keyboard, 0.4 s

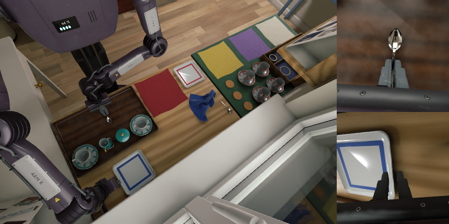R -148 841 -53, 26 95 18, -77 32 -55, 15. L -250 863 306, 14 96 -23, -85 0 -53, 5. Base. Camera 886, 11 93 35, 99 -12 0

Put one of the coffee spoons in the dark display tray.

L> z15
